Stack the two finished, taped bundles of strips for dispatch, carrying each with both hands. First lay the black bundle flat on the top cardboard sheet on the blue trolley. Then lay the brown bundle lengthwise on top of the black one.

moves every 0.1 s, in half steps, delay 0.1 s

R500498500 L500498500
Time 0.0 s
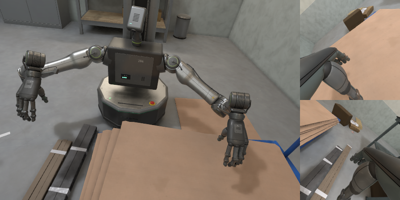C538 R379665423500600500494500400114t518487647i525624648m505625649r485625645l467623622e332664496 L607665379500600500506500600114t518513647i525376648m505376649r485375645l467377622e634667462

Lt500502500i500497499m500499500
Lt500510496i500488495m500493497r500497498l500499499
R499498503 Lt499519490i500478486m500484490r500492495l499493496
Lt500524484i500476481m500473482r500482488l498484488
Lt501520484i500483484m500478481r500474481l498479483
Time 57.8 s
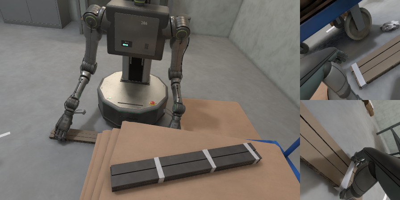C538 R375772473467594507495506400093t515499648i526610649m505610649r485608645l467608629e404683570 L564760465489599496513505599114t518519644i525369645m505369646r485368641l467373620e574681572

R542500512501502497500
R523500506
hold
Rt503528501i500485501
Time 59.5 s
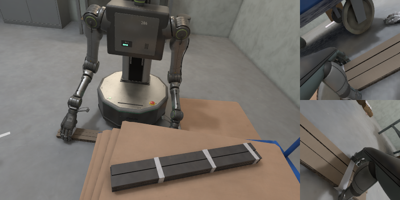C538 R384773476484599504494503400114t516489647i525621649m505622649r485621645l467615626e404682574 L563772461488599499508502600097t518504647i525390649m505390649r485390644l468393629e572684564

R482500502489504459500t501507502i500497501m500498500r500498500l500497502 L499504503t500472502i500508501m500502500r500502500
R485498503491504465500t500511501i500492501m500495500r500493500 Lt501466500i500514501m500507499
R488498501494502473500t500511501i500489500m500491500r500490500 Lm500508500r500505501l500501501
R493498500t500510500i500490500m500490500r500490500 Li499515501m500509500
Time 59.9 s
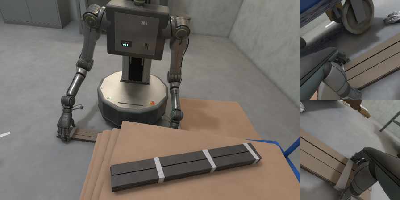C538 R382773476507600499493499400109t518493648i525618650m505621649r485620645l467617626e393679574 L563773462488599499509502600094t518501648i525389649m505389649r485389644l468390628e572684564

R497498499t500510500i500491500m500489500r500490500l500497501
Rt500499500i500501500m500490500r500489500l500495502
Rt500505501i499498500m499500500r500499500l500494503 Lr500504500
Rt500519501i499493501m500499500r500499500
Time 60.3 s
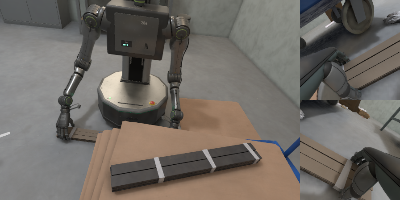C538 R382773476514599497493498400096t518497648i525611649m505610649r485610645l467613627e391678574 L563773462488599499509502600093t518501648i525390650m505390649r485390645l468392629e572684564

Rt501532500i499487501m500498500r501498500
Rt501534499i500485501m500493500
Rt501532499i500484501
R500498500500502500500m500492500l500497501
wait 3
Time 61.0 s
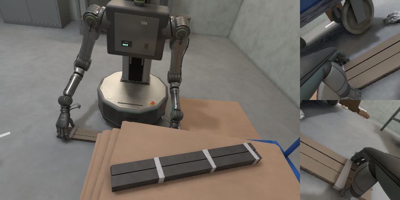C538 R382773476514599497493499400093t518501648i525611649m505611649r485611644l467611628e390678574 L563773462488599499509502600092t518501648i525390650m505390649r485390644l468392629e572684564

R500494500 L500500500
R500482500e501482502 L500488500e499484498
R498462501e501464502 L500468500e497466499
R500444500e499448503 L500448500e498450501
R500438500e501444504 L500438500e499444503
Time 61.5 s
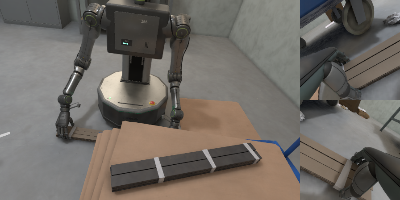C538 R382770476514599498493499400093t518501648i525611649m505611649r485611644l467611628e390676574 L563770462488599499509502600092t518500648i525390650m505390649r485390644l468392629e572682564

R500440500e499444503 L500442500e499444503
R500452500e502450499 L500452500500498500500e499450498
Lt500469499r501505500l499499500
hold
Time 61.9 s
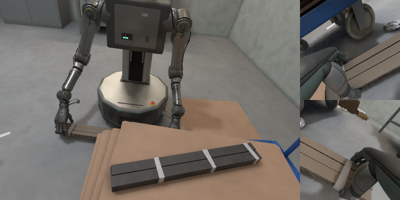C538 R382760476514599498493499400093t518501648i525611649m505611649r485611644l467611628e390667574 L563761462488599499509502600092t518500648i525390650m505390649r485390644l468392629e572673564

hold
hold
R503490498 L506490501500498500500
R509482492 L510482500500496500500
R519464482500500500500 L521466503
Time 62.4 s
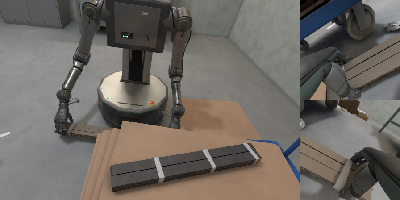C538 R382760476514599498493499400092t518501648i525610649m505611649r485611644l467610628e390665574 L563760462488599499508502600092t517500648i525390650m505390649r485390644l467391629e572671564

R528448474500498500500 L529450504498494501500
R541426465498496501500 L543430507498492501500
R551410461500494500500 L554412509500492500500
R560396464500494500500 L564398510500492500500
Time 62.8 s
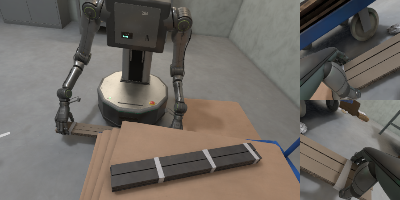C538 R385754473514599498494499400092t518501648i525610649m505611649r485611644l467611628e392665575 L567754462488599499506502600092t517500648i525390650m505390650r485390644l467391629e576670567

R564388473 L567392510500494500500
R565384490500498500500 L568388512
R565382500 L566384511
R564382510 L566382511
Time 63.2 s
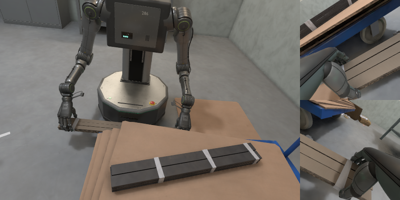C538 R397735467514599498498498400092t518501648i525610649m505611649r485611644l467611628e395666577 L578736464488599498502502600092t517500648i525390650m505390650r485390644l467391629e589665573

R565384514r499495501 L564382510
R565384514499502498500 L567384506
R566384511 L566384501
R568386500m501493499r500497500 L568386497
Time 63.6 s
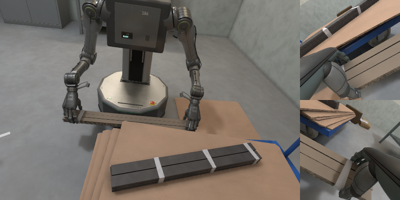C538 R406718469513599498498498400092t518501648i525610649m505611649r485611645l467611628e402667580 L588718465488599498502502600092t517500648i525390650m505390650r486390644l467391629e610655576

R569388485 L569386492
R569394466502498499500 L570392482500496500500
R569400448 L569398473
R567410431502496499500 L567408464502494499500
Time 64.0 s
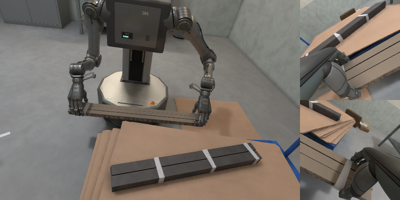C538 R418699468514599497498498400092t518501648i525610649m506611649r485611645l467611628e412670575 L600699465488599498502503600092t518500648i525390650m505390650r486389644l467391629e634636572

R567418416501494497500 L566416455502494499500t502470500r499505501l501500500
R564428406499494498500 L565426449499492498500
R561436398500494500500 L561434444499492498500
R561442394500494500500 L558442439500492500500r500504500l500501501
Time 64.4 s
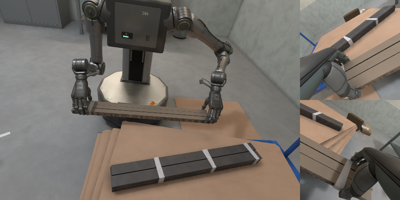C538 R429685457514599499501498400092t518501648i525610649m506611649r485611645l467611628e423675553 L611685458488599498500502600092t518500648i525390650m505390650r485389645l467390629e652615562

R559448390500494500500 L557450435500492500500
R559454388500494500500 L556456433500490500500
R559458388498494501500 L556460433
R561462386497494499500 L556466433499490498500
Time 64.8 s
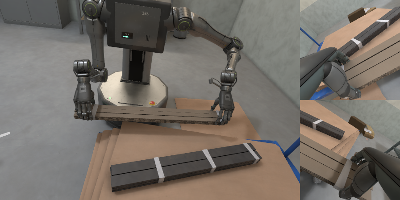C538 R440675437514599500506499400092t518501648i525610649m506611649r485611645l467611628e432674528 L622675447488599498495502600092t518500648i525390650m505390650r485389645l468391629e659604552

R561466386497494499500 L556470433497492499500
R561472386497494499500 L558474432497490499500
R562476385497494499500 L558478432498490501500
R565484386499494498500 L559482434500490500500
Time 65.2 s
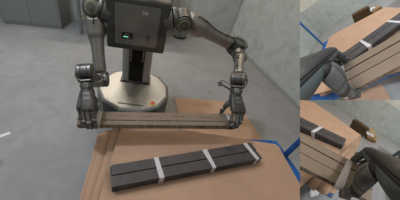C538 R449670420514599500509499400092t518501648i525610649m505611649r485611645l467611628e438669509 L631671437488599497491502600092t518500648i525390650m505390650r485389645l468391629e661601544

R568488386499494498500 L560488435499490498500
R569494388497494499500 L562492439499490498500
R572498389497494499500 L563496440499490498500
R573506390497494499500 L566502441499490498500
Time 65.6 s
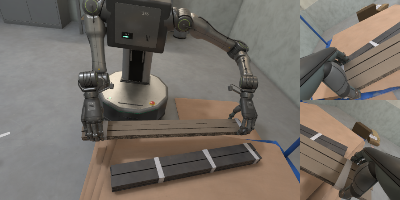C538 R462668398514599501514499401092t518501648i525610649m505611649r485611645l467611628e442661493 L642669424488599497486501599092t517500648i525390650m505390650r485389645l468391629e660604535

R574512392497494499500 L566510441499492498500
R576520395497494499500 L567516442499492498500
R575526396497494499500 L566522443497492499500
R575534401496494498500 L566530443497490499500
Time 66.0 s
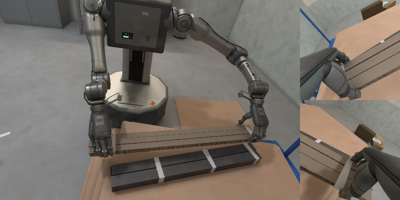C538 R475670380513599502519500402092t518501648i525610649m505611649r485611645l467611628e446652479 L653670414488599497482501598092t518500648i525390650m505390650r485389645l468391629e657610527

R570542407 L561538447
R559548424498498497500 L553544454499492498500
R546550440499498498500 L541546465
R531546460 L526542478
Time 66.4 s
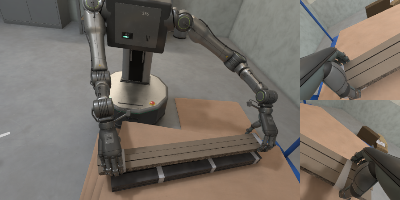C538 R487677364514599503523499403092t518501648i525611649m505611649r485611645l467611628e449641467 L664677405488599496478501598092t518500648i525390650m504390650r485389645l468391629e652617516

R518540476 L514536485
R509530489 L507526493
R502520496 L503516498
L500506500
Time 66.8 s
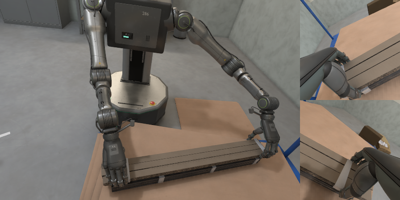C538 R491684358514599503524499403092t518501648i525610649m505611649r485611645l467611628e450636462 L668684401488599496477501597092t518500648i525390650m504390650r485389645l468391629e648621511

L498504501499498498500
hold
hold
L499502503
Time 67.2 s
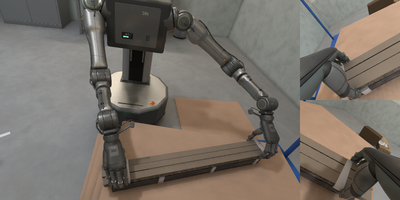C538 R492685358514599502524499403092t518501648i525611649m505611649r485611645l467611628e450636463 L668685401489599495477502597092t518500648i525390650m504390650r485389644l468391629e648622511

Rt502531499m499493500r500496500l500496501
R500502500500500500500t501515501i500492501m500496500r500498500l500498501 Lt501485501i500507501m500504500r500502500
R500500500t500501500i500500501m501500500r500501500l500501500 Lt499500500i500501500m500501500r500501500
Rt500499500i500501500m501501500l500499500 Lt500501500i500499500m500499500r500499500l500499500
Rm500501500r500501500l500501500 Ll500501500
R499500503t500501501i500501500m500501500r500501500l500502499 Lt500499500i500499500m500499500r500499500l501501500
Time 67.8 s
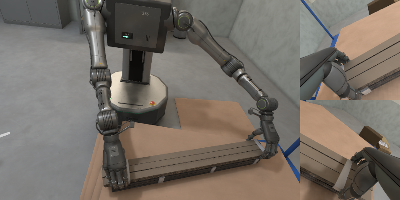C538 R491685358514599502524499403097t518498648i525612650m506612649r485612645l467611628e450635462 L668685401489599495476502597096t517503648i525389649m504389649r485389644l468391629e648622511

Rt500501500m500502500r500502500 L499500503500500500500t500499500i500499500m500499500r500498500l500498499
Rt500497500i500505500m500505500r500505500l499506497 Lt500503500i500495500m500494500r500495500l500495498
Rt500493500m500508500r500508500l500507497 L498498501t500507500i500491500m500491500r500491500l499491496
Rt500490499i500507499m499510500r500508500l499513493 Lt501510499i500494500m500489500r500489500l499488494
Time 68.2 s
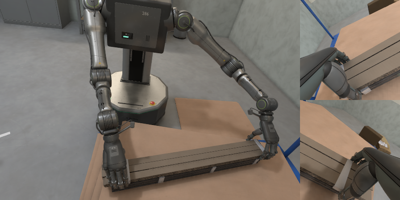C538 R492686358514599502524499403104t518495648i525616650m506616649r485616645l468612628e450636462 L668685401489599495476502597103t517505648i525384650m504384650r485384645l468387627e648622511

R498496501499500498500t500491497i500511496m499510498r500511498l499513493 Lt501510497i500490496m500489497r500488498l500490495
Rt500493496i500511496m499509497r500510497l499508496 Lt500508497m500492497r500491497l499491495
Rt500495497m500505498l500503498
Rl499504497 Lt500502499i500493497
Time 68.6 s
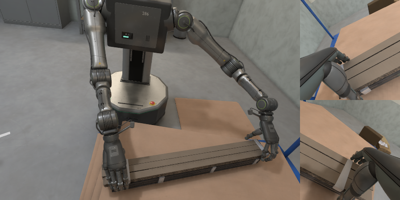C538 R492686358514599502524498403114t518484645i525628646m505629647r485629642l467625621e450636463 L668685401489599495476502597114t518517645i525377649m504371647r485371642l467373620e648622511

hold
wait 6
R500496500
L498494501
R498488501 L499486503
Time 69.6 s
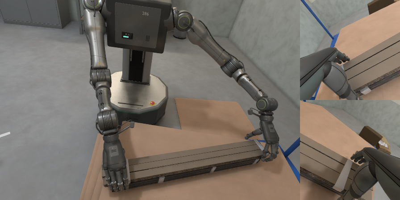C538 R492685358514599502524498403114t518482644i525629645m505629646r485631642l467628619e450636463 L668685401489599495476502597114t518518645i524376648m504371647r485369642l466372619e648622511

R499476503 L499476503
R498450504 L499452503
R498420504498498501500 L499424503499502498500
R493388504496496501500 L497396507
